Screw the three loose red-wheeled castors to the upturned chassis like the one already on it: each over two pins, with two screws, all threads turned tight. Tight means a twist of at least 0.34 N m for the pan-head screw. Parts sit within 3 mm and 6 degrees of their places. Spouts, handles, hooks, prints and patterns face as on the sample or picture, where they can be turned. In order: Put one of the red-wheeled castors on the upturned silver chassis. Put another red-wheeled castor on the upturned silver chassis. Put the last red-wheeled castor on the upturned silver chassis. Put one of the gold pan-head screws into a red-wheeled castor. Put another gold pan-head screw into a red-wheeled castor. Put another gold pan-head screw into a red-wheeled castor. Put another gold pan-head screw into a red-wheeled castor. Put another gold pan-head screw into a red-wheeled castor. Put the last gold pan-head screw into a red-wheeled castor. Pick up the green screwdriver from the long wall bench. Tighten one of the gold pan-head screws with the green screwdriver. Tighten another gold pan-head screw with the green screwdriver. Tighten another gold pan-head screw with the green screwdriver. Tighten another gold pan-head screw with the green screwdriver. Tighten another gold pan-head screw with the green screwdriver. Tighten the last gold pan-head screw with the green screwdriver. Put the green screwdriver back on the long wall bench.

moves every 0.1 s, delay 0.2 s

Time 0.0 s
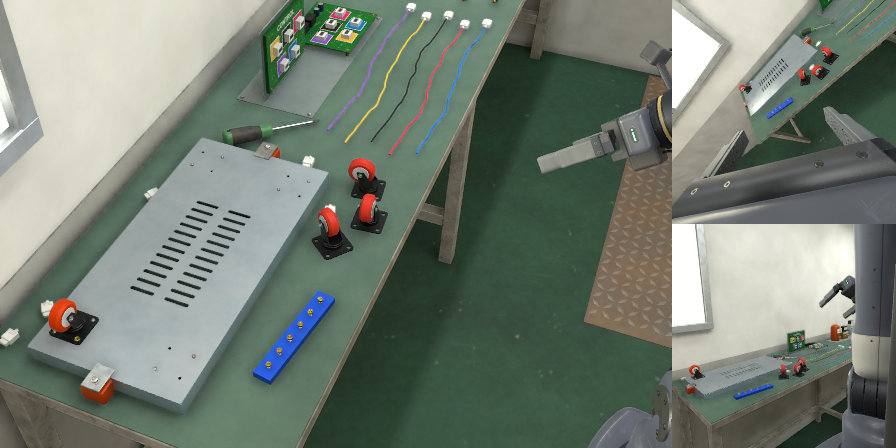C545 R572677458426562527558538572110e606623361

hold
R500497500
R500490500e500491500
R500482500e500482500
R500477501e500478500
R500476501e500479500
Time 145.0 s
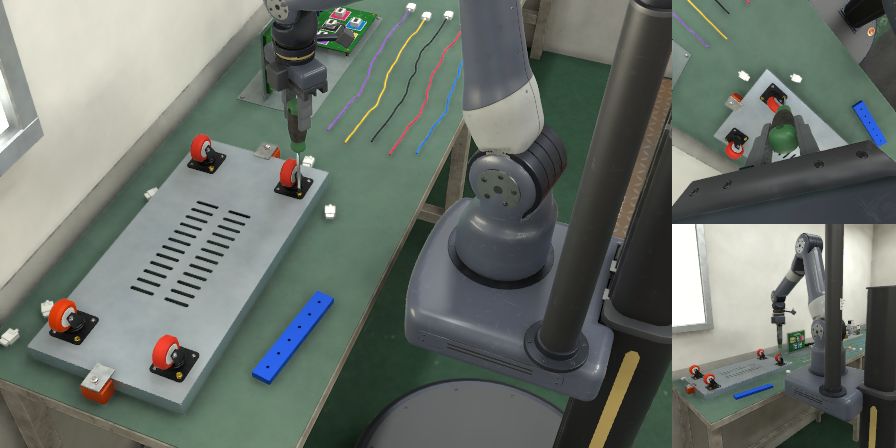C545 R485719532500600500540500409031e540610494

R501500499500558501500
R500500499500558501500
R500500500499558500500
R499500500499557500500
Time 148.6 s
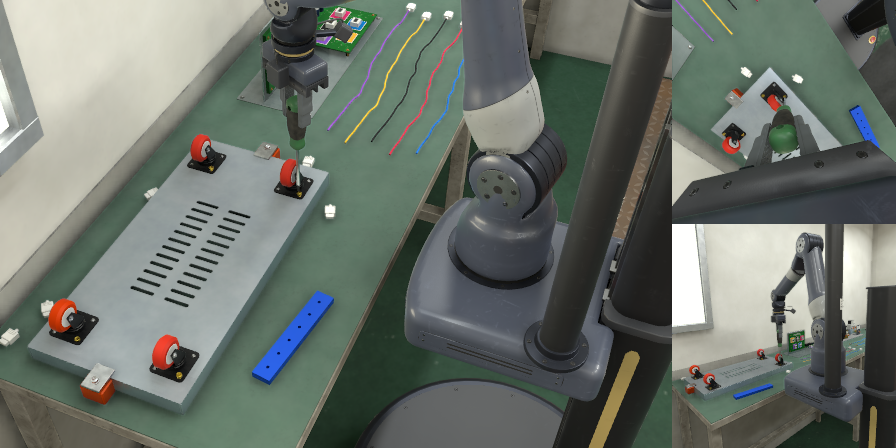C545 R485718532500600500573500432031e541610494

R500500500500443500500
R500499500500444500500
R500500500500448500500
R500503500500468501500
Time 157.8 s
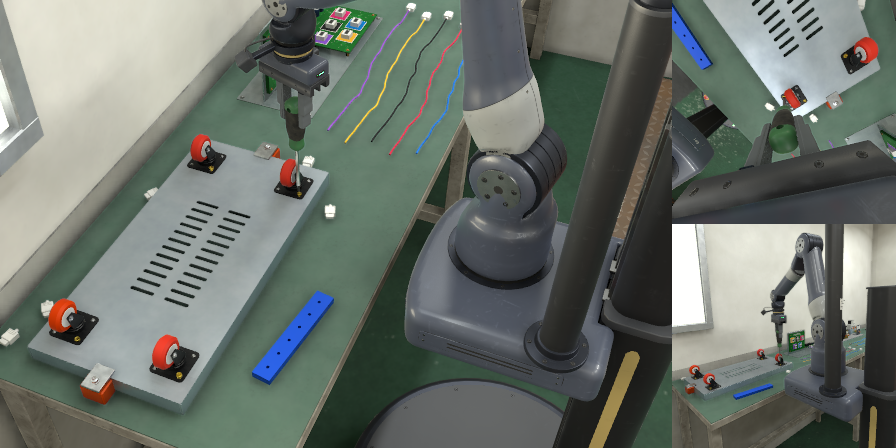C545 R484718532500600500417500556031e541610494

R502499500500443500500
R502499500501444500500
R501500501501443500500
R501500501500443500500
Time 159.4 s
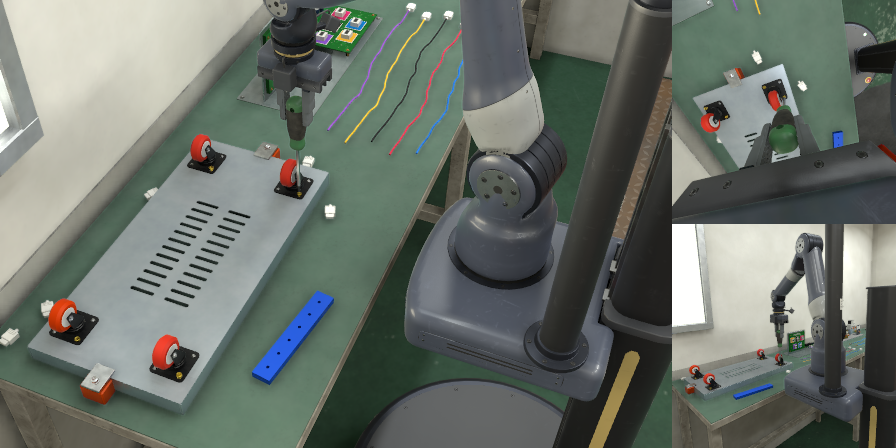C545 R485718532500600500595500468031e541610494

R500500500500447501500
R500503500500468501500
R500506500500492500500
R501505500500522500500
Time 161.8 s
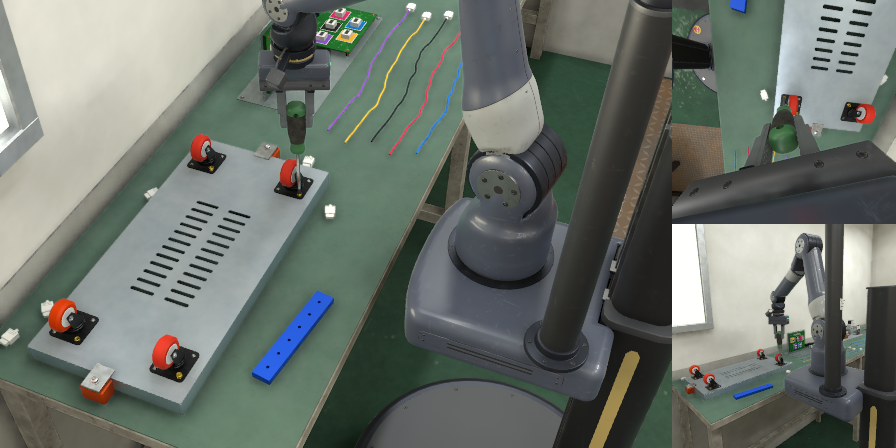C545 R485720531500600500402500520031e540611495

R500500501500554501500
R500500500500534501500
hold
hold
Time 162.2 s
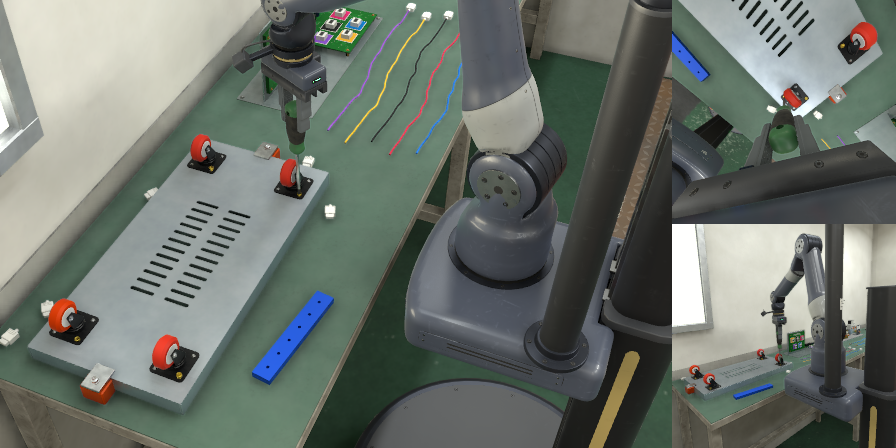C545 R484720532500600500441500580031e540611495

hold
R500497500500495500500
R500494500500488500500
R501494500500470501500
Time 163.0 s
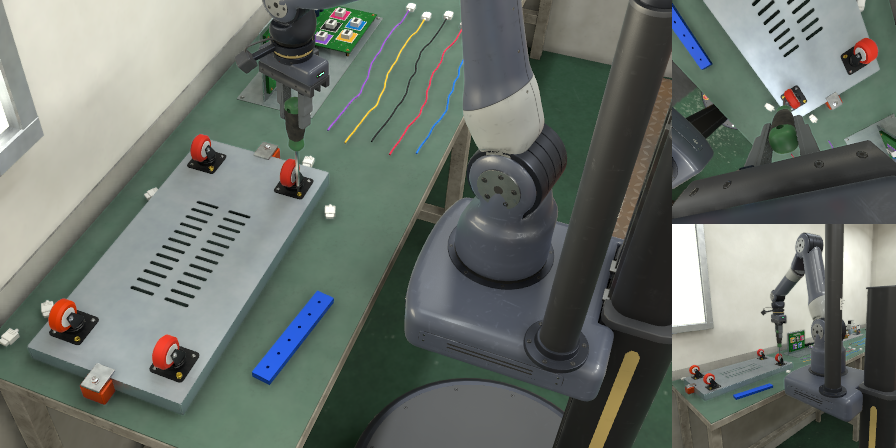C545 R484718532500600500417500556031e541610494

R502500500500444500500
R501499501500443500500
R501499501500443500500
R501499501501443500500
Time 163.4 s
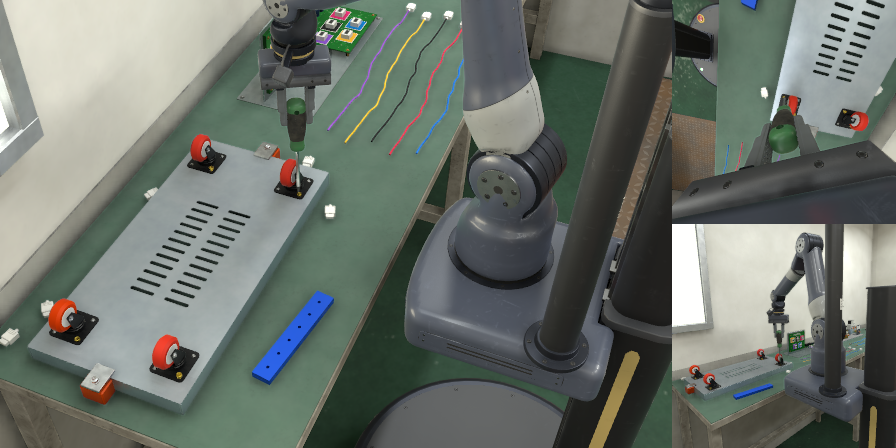C545 R485718531500600500403499476031e541610494

R501500500501444500500
R501500500500443500500
R501500501500444500500
R501499501500443500500
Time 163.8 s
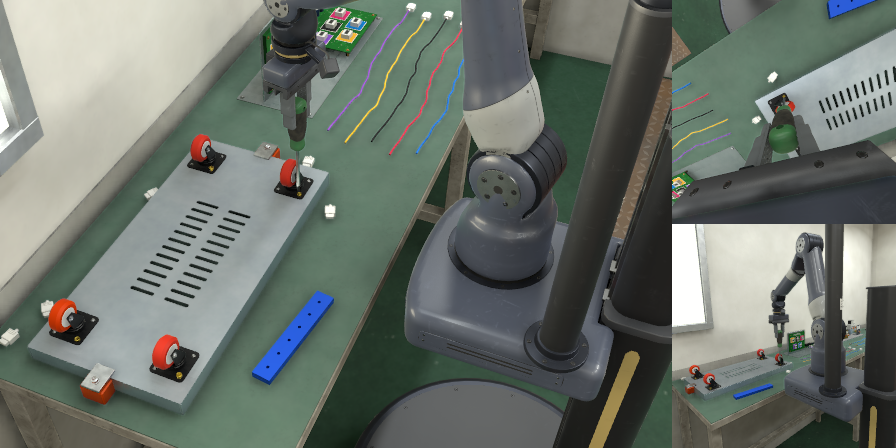C545 R485718532500600500465500406031e541610494

R501499501500444500500
R500499501501444500500
R500500501501443500500
R500500500500444500500
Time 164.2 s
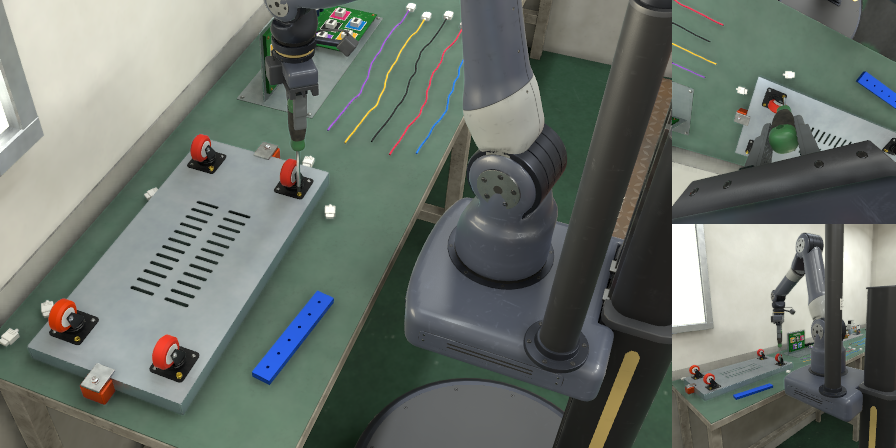C545 R485718532500600499548500412031e541610494

R500499500500444500500
R500499500500443500500
R500499500500443500500
R500500500500443500500
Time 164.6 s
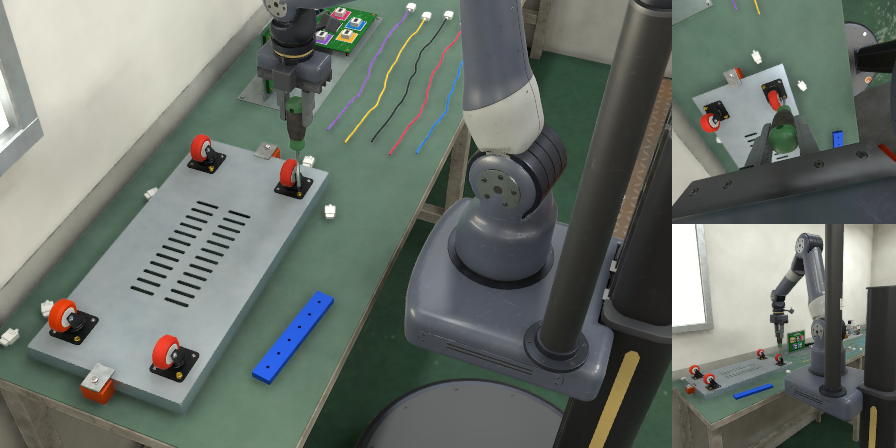C545 R485718532500600500595500468031e541610494

R500499500500448501500
R500499500500467501500
R501499500500488500500
R501500500
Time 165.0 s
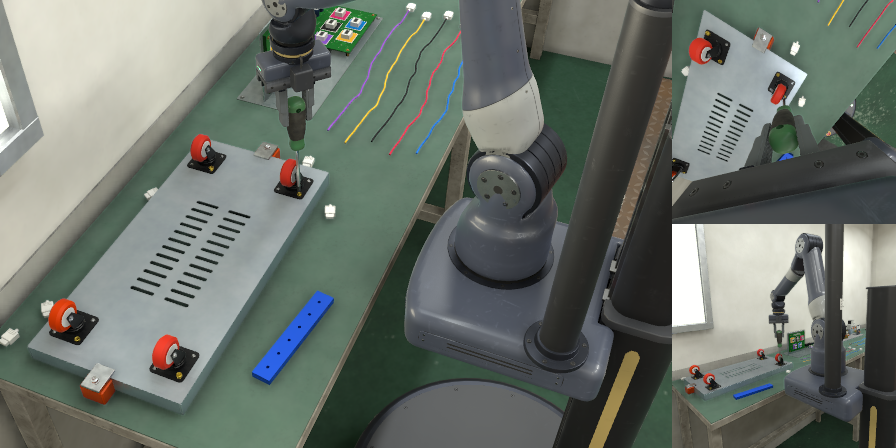C545 R484718532500600500584501554031e541610494

hold
hold
hold
R501503500
R501506500500503500500
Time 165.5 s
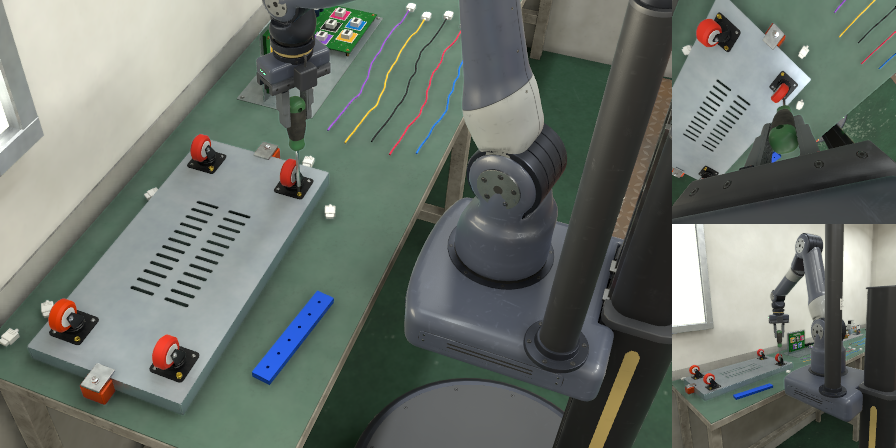C545 R484718532500600500582500558031e540610494

R501504500500520500500
R501501500500539500500
R501500500500548500500
R501500500500548500500
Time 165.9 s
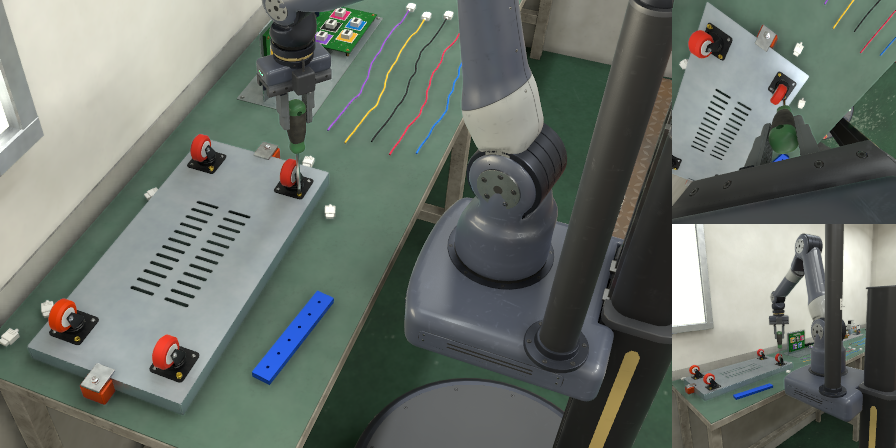C545 R485720532500600500595500531031e540611495

R501500500500542500500
R501500500499534500500
R501500500499530500500
R501500500500527500500
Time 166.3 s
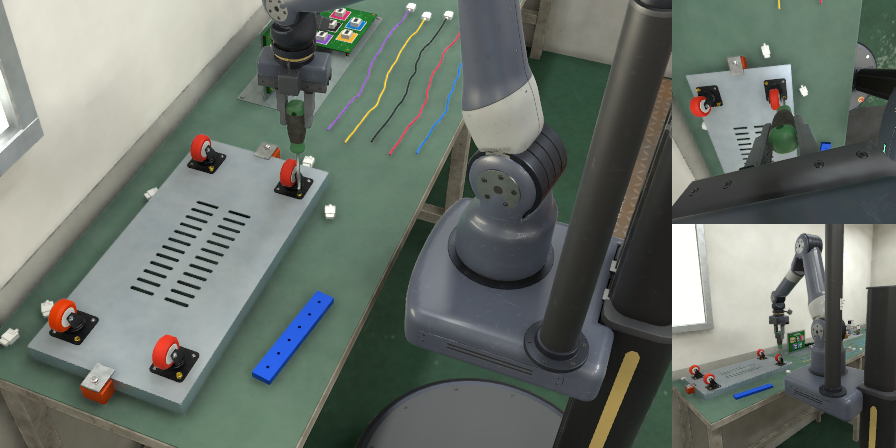C545 R485720532500600500595500468031e540611495

R501500500500526500500
R501500500500525500500
R501500500500525500500
R501500500500525500500
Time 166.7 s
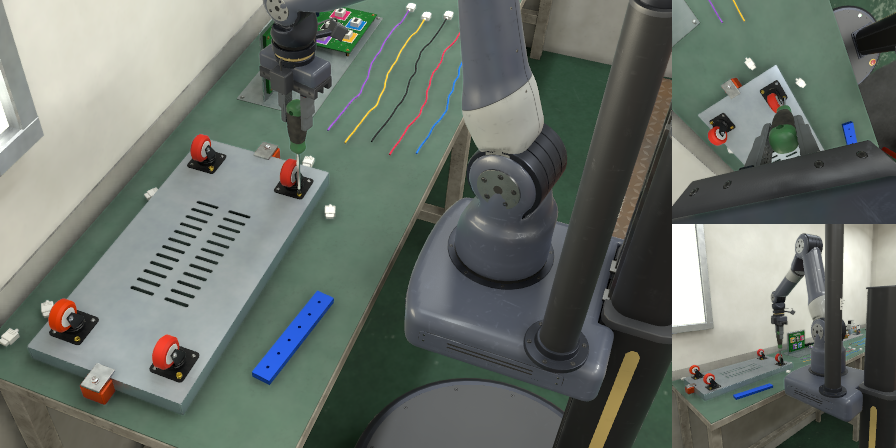C545 R485720532500600500575500434031e540611495

R500500500500525500500
R500500500500525500500
R501499500500496500500
hold
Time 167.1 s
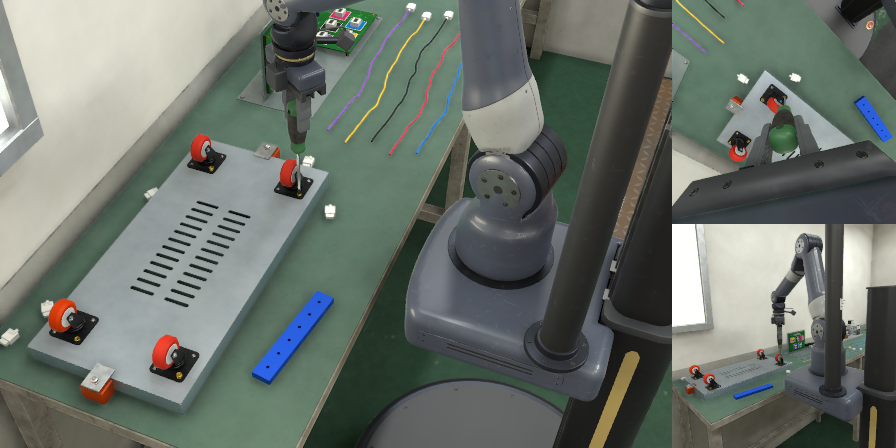C545 R485720532500600500551500414031e540611495

hold
hold
hold
R503492495500496500500
R504485488500490500500
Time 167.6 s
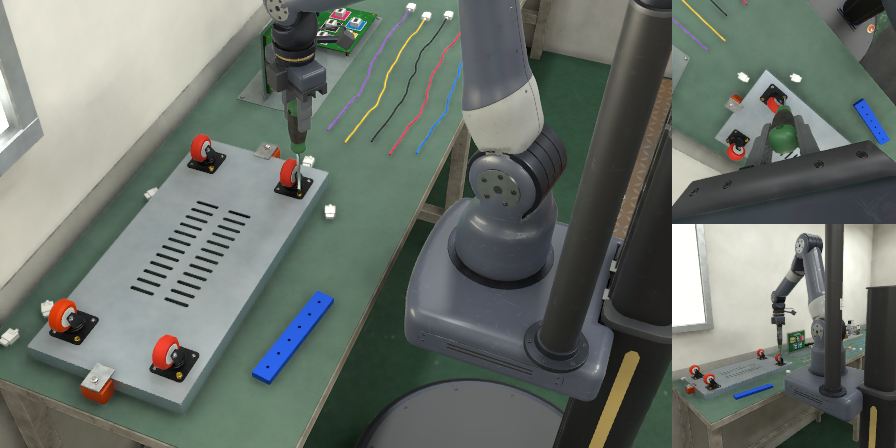C545 R485720532500600500557500418031e540611495

R495488473500483500500
R485496460500479500500
R480499453500476500500
R479498451499475500500
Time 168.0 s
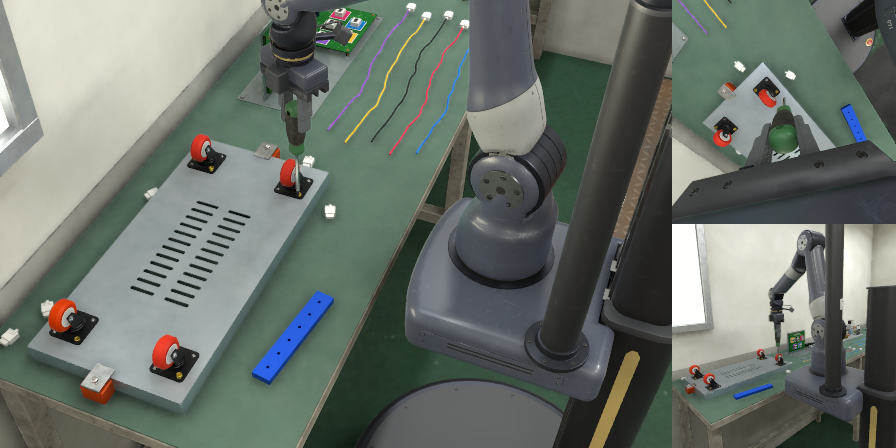C545 R484716524500600500572500430031e543609491

R479498450499475500500
R479499450499475500500
R479499451499475500500
R479499451500475500500
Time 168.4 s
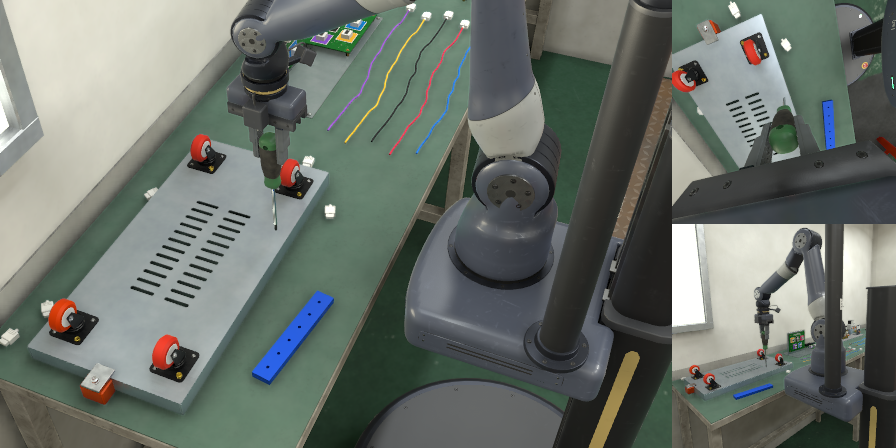C545 R475715502500600500592500462031e541609485

R479498451500475501500
R479498451499475501500
R479499451499475500500
R479499451499475500500
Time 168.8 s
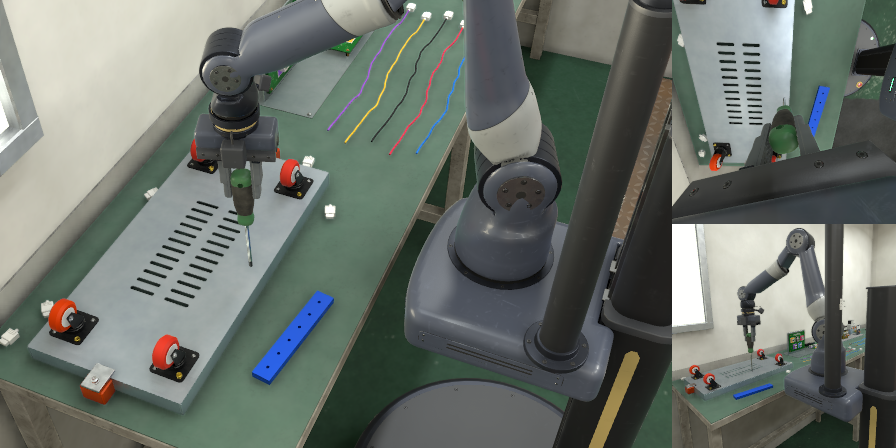C545 R464715478500600500600500503031e535611478

R480499450499475500500
R480498452500475500500
R480498451500475500500
R480499452499475500500
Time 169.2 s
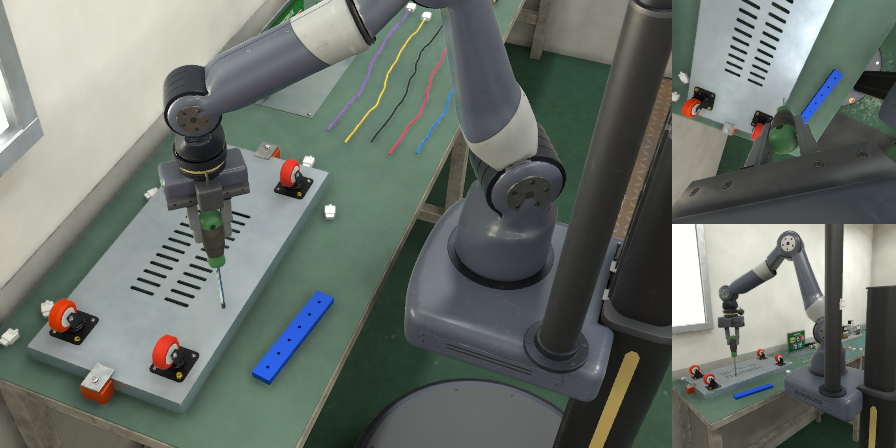C545 R455714457501600501591499541031e526614471

R481499454499476501500
R482500457499478501500
R485504474499482500500
R489509492499487500500
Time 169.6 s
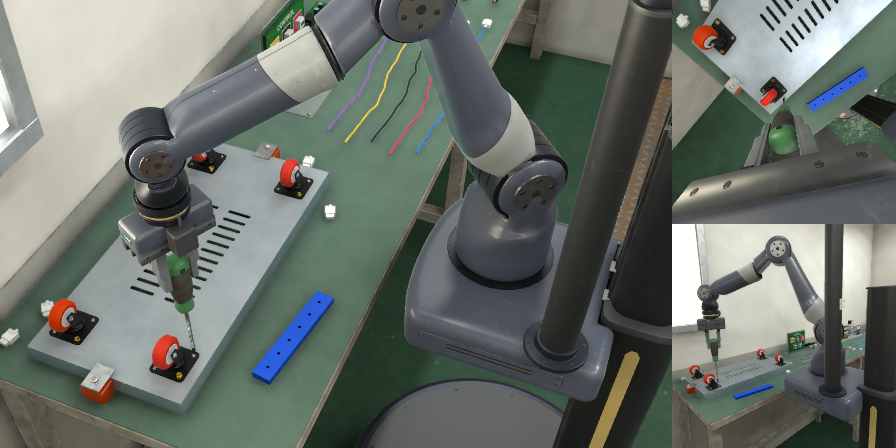C545 R447714438500600500574499568031e520619464

R494507501
R499501502500499501500
R501499501
hold
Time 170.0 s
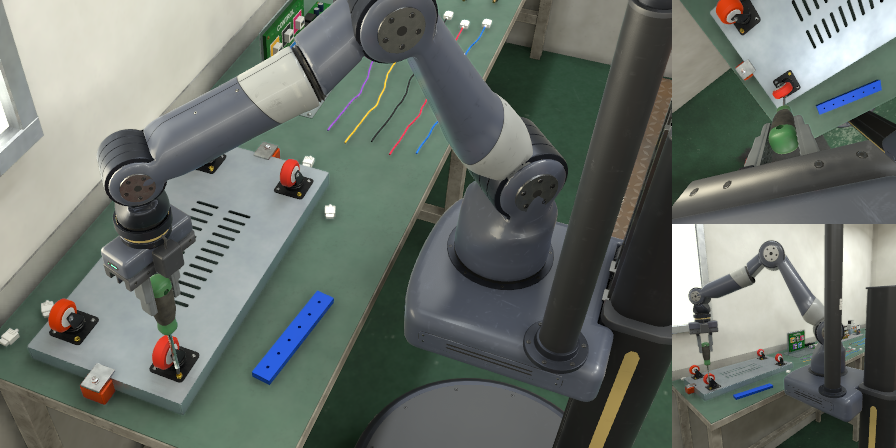C545 R443717434500600500562500578031e514623460

hold
hold
R501499502
hold
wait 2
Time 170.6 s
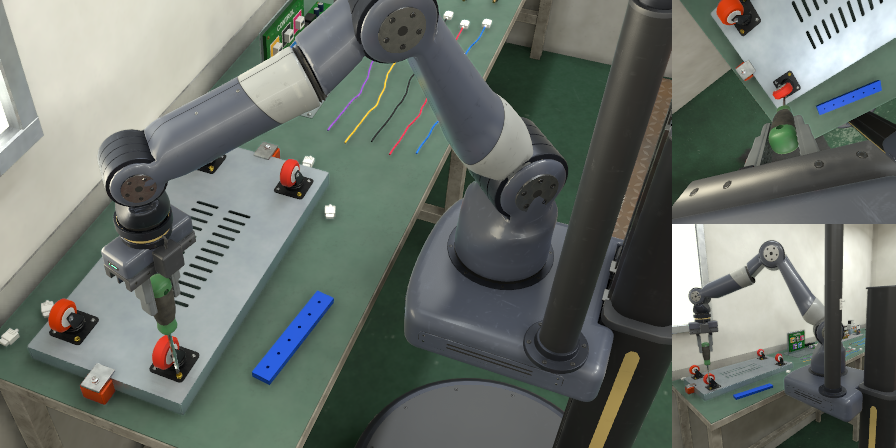C545 R443717434500600500562500578031e514623460

R502503501500499500500
R502507501500503500500
R501505501500525500500
R502501501500547499500
R502501501500556500500
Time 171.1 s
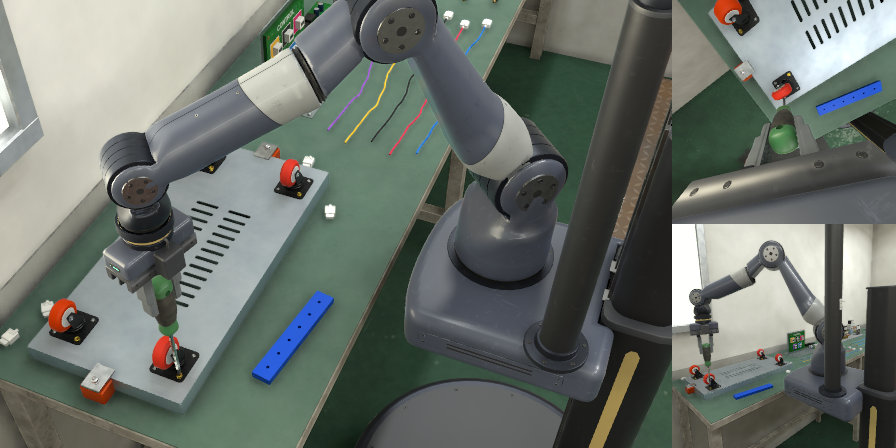C545 R443719434500600500564500577031e514623460

R502500501500558500500
R502500501500559500500
R502500501500558499500
R502500501500559500500
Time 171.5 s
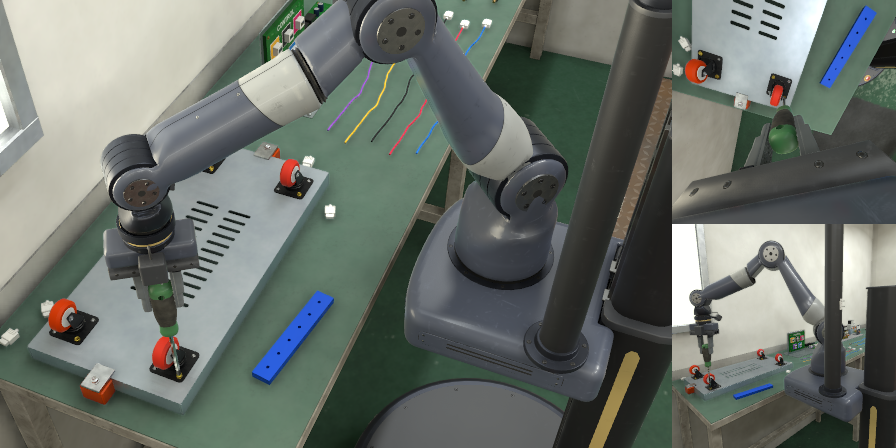C545 R443719434500600500600500498031e514623460

R502500501500560500500
R502500500500558500500
R502500500500559499500
R502500500500559500500
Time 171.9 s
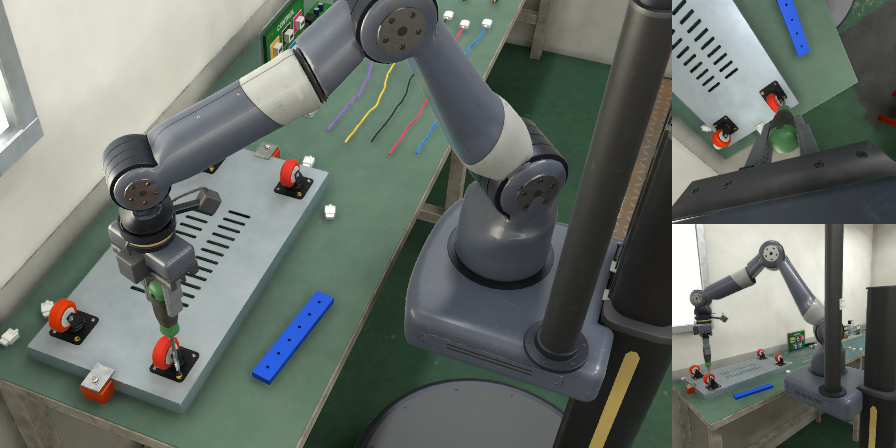C545 R443719434500600500562500421031e514623460

R502500500500559500500
R501500500500558499500
R501500500500559499500
R501500500500559500500
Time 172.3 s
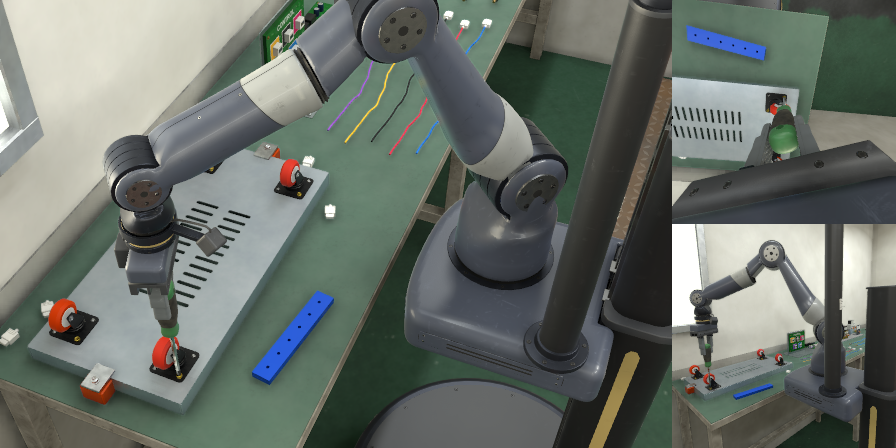C545 R444719434500600500478500403031e514623460

R501500500500558500500
R501500500500559500500
R500500501500559500500
R500500501500559500500
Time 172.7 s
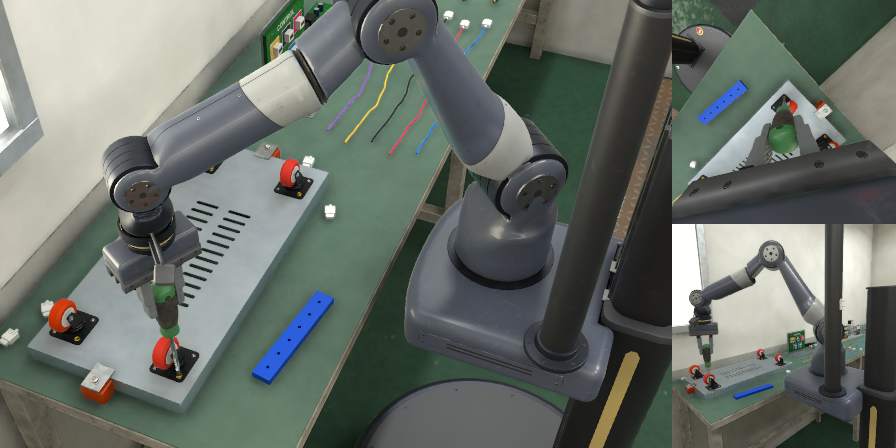C545 R443719434500600500416500446031e514623460

R500500501500560499500
R501500501500558500500
R501500501500554500500
R501500501500534500500
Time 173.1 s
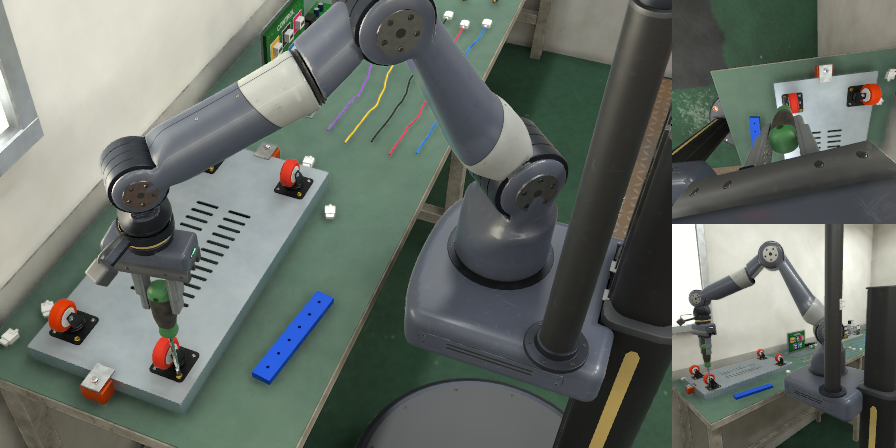C545 R443719434500600500410500543031e514623460

hold
hold
hold
R501496501500495499500
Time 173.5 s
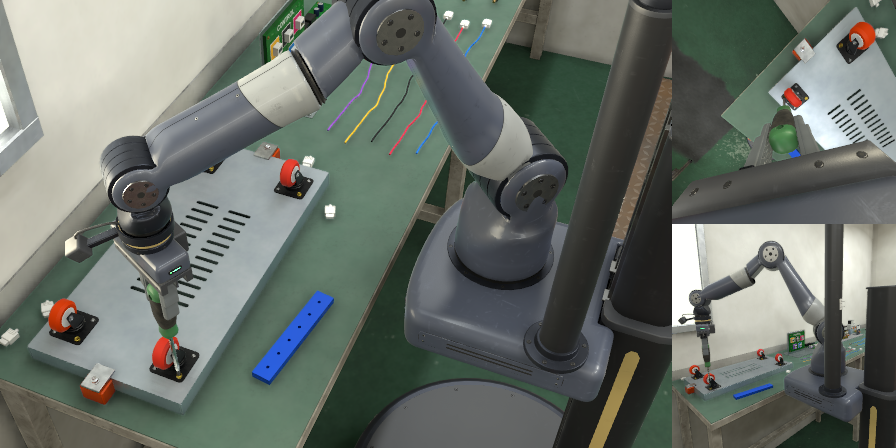C545 R443719434500600500434500575031e514623460

R501493501500487499500
R502494501500469500500
R502497500500452500500
R502499500500446500500
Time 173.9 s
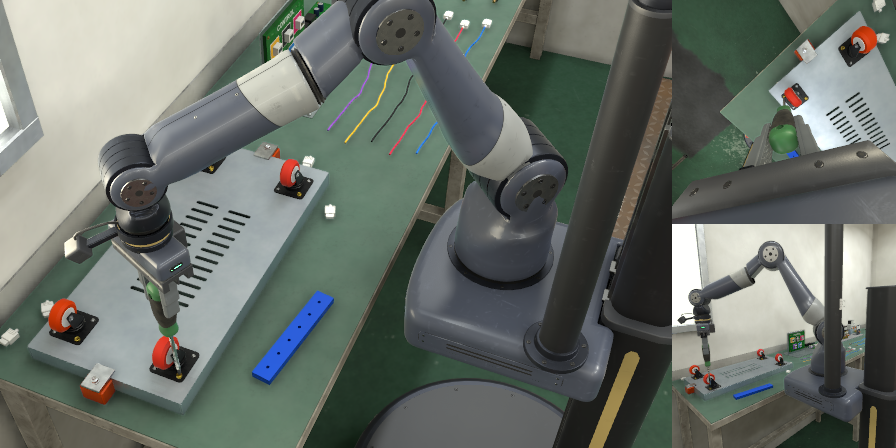C545 R443718434501600500424501565031e514623460

R501499500499444500500
R501499501499444500500
R502499501500443500500
R502499501500443500500
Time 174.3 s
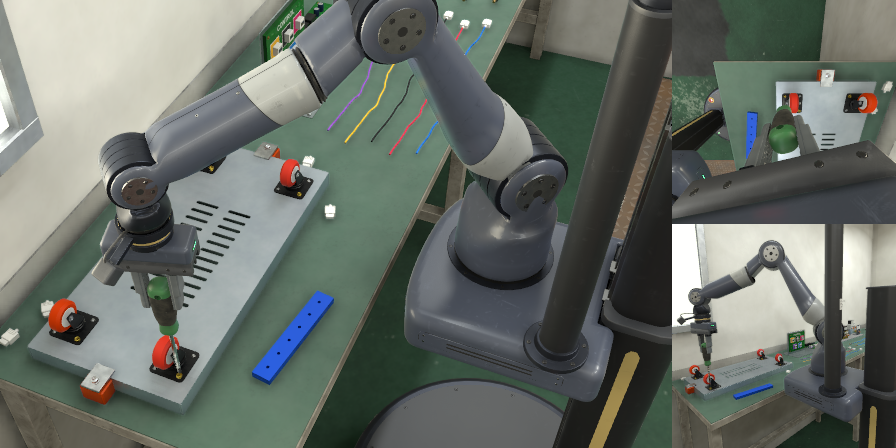C545 R443718434501600500400501499031e514623460

R502499501500445500500
R501499502500444500500
R501499502500444500500
R501499502499444500500
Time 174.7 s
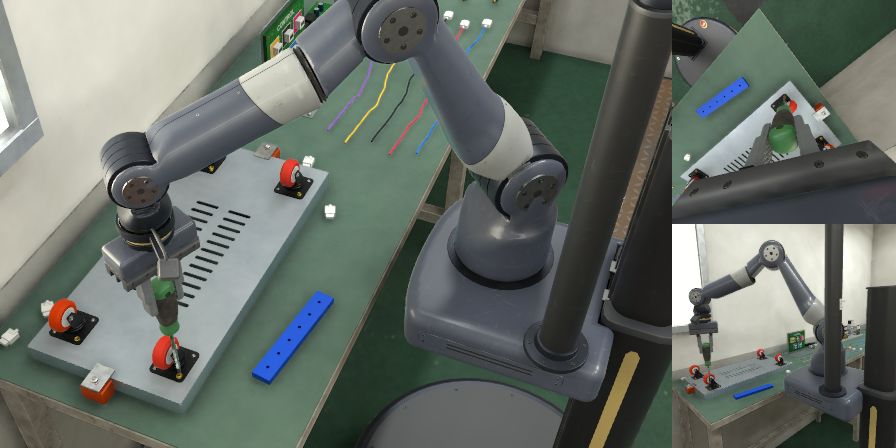C545 R444718434501600500435501424031e514623460

R501499501499444500500
R501499501500443500500
R501499501500444500500
R501499501500443500500
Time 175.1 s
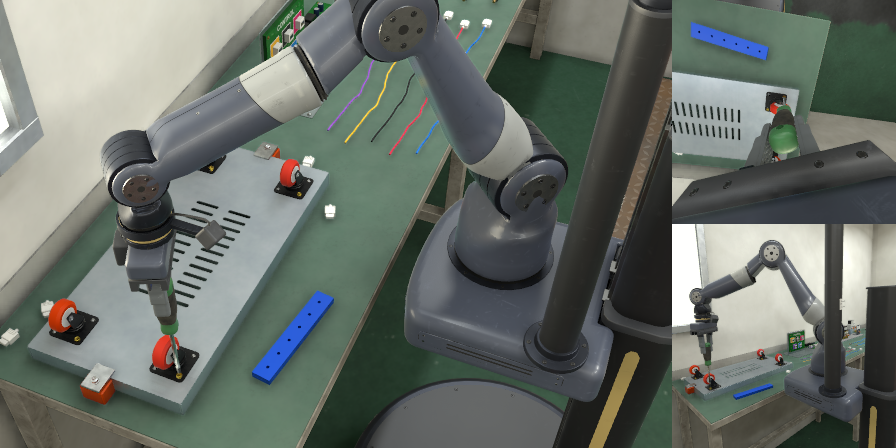C545 R443718434501600500525499403031e514623460

R500499502500444501500
R500499501500443501500
R500499501500444500500
R500499501500443500500
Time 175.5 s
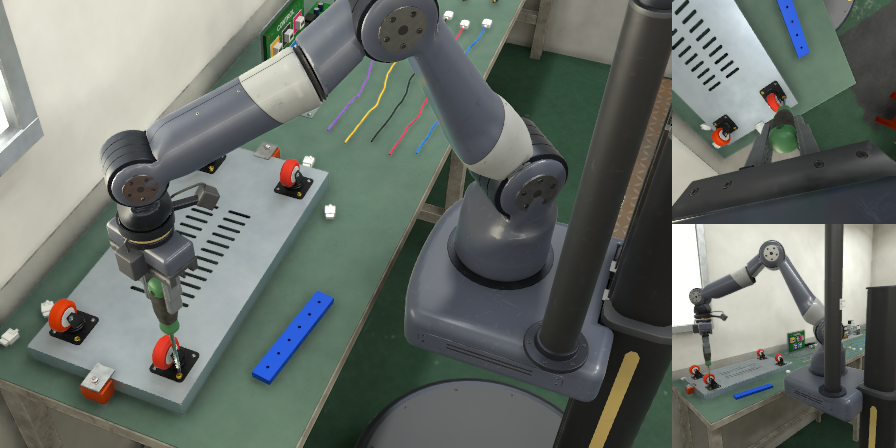C545 R443718435500600500589500455031e514623460

R500499501500444500500
R501499500500444500500
R501500500500447500500
R501503500500467500500
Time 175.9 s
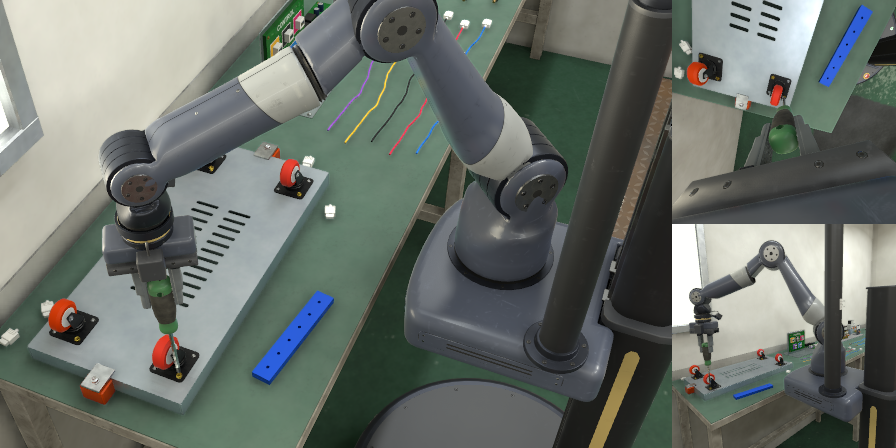C545 R443718435501600500592499538031e514623460

R501505501500492500500
R501504501500522501500
R502501502500546500500
R502500501500556500500
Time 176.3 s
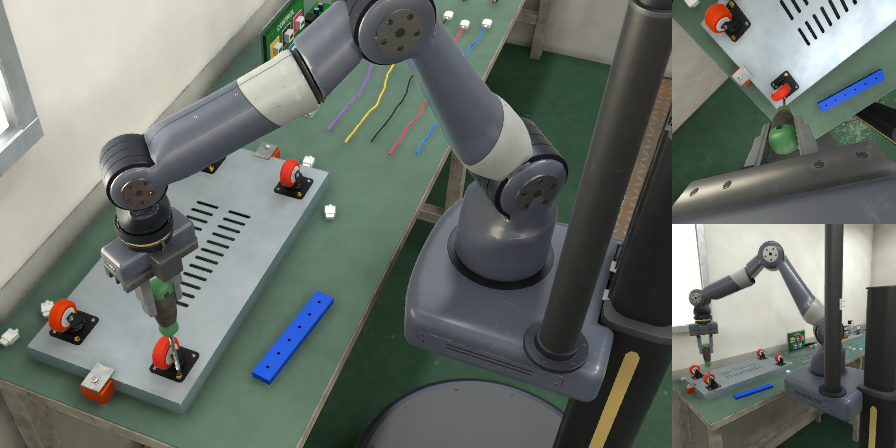C545 R443719434500600500575500566031e514623460

R502500501500557500500
R502500501500558500500
R502500501500558500500
R502500501500557499500
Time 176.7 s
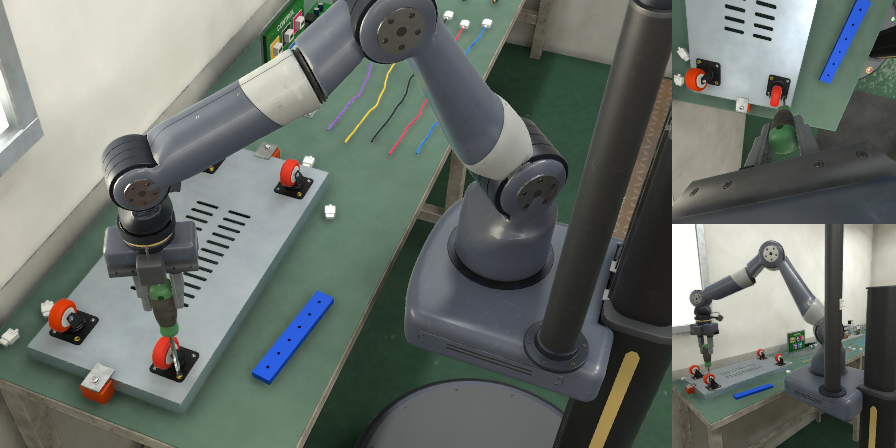C545 R443719434500600500599500489031e514623460

R502500500500557499500
R502500500500557500500
R502500500500558500500
R501500500500557500500
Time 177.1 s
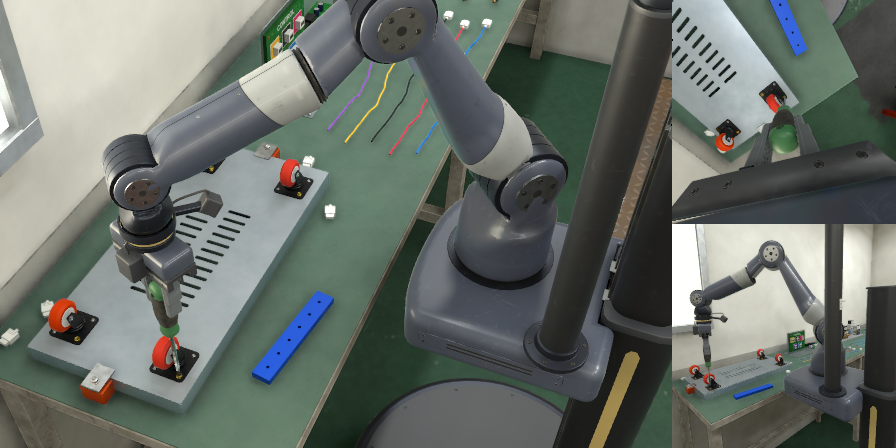C545 R443719434500600500565500424031e514623460

R501500500500558499500
R501500500500557500500
R501500500500557500500
R501500500500558500500
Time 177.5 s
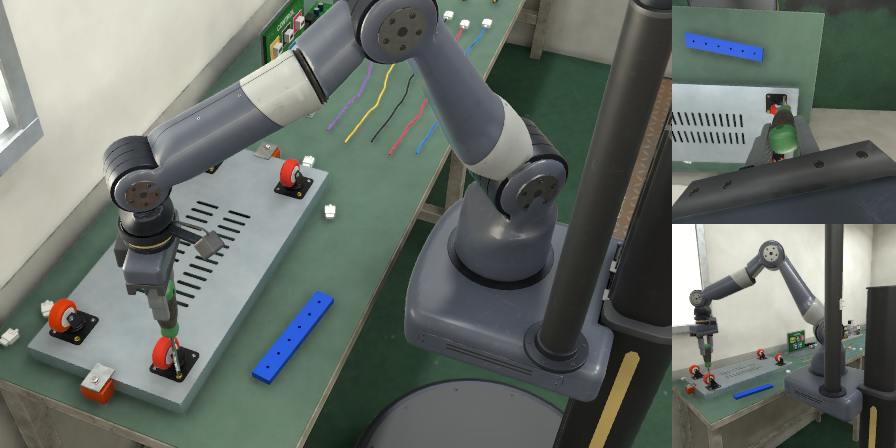C545 R443719434500600500473500404031e514623460

R501500501500558500500
R501500501500557500500
R500500501500557500500
R500500501500558500500
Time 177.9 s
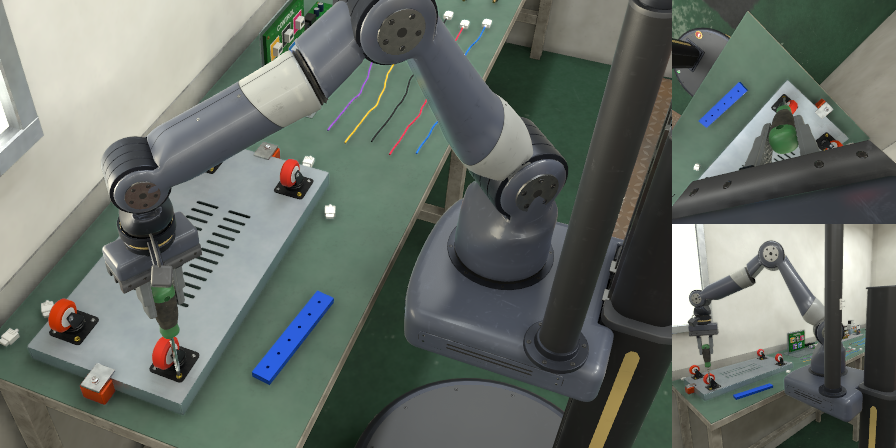C545 R443719434500600500409500459031e514623460

R500500501500558500500
R500500501500557500500
R501500501500553500500
R501500501500533500500
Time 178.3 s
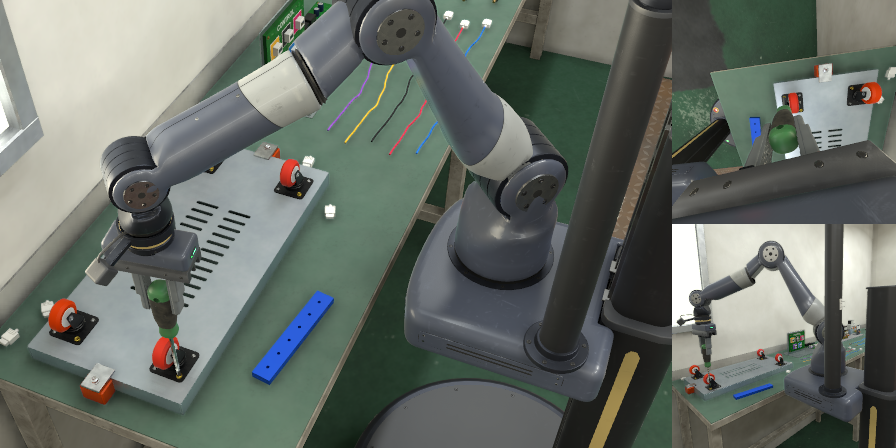C545 R443719434500600500406500533031e514623460

R501500501500513500500
hold
hold
R501497500500494500500
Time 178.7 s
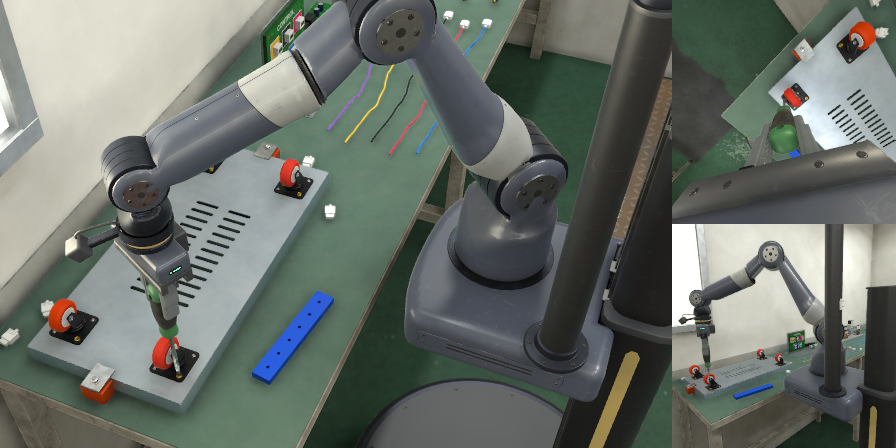C545 R443719434500600500435500576031e514623460

R501493500500486500500
R501493500500469500500
R501497500500453500500
R502499501500446500500
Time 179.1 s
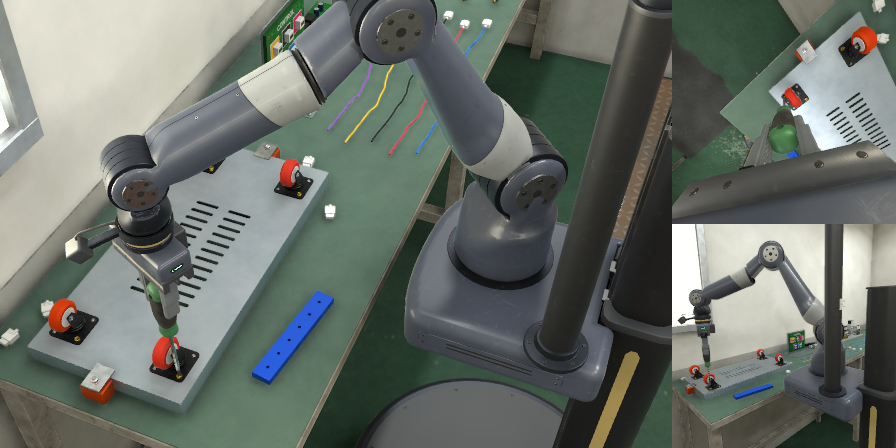C545 R443718434500600500424500564031e514623460

R502499501500443500500
R502499501500444500500
R502499501500444500500
R502499501500443500500
